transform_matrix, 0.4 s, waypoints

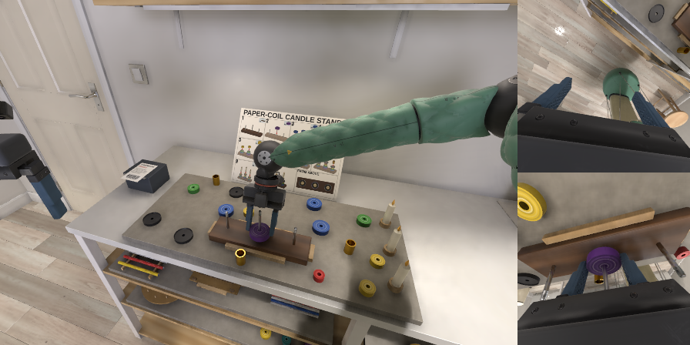R 640 -25 69, -37 13 -92, -34 -94 0, 58. L 447 364 326, 0 0 -100, 0 -100 0, 110. Camera 150 0 585, 83 -3 -55, -4 -100 0
right matrix: 0.865 -0.338 -0.372 0.640 -0.311 -0.941 0.132 -0.025 -0.395 0.002 -0.919 0.069; gripper: 0.058
left matrix: 1.000 0.000 0.000 0.447 0.000 -1.000 -0.003 0.364 0.000 0.003 -1.000 0.326; gripper: 0.110

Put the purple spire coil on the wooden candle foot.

right matrix: 0.870 -0.330 -0.367 0.640 -0.304 -0.944 0.130 -0.024 -0.389 -0.001 -0.921 0.060; gripper: 0.077
left matrix: 1.000 0.001 -0.001 0.447 0.001 -1.000 0.003 0.364 -0.001 -0.003 -1.000 0.326
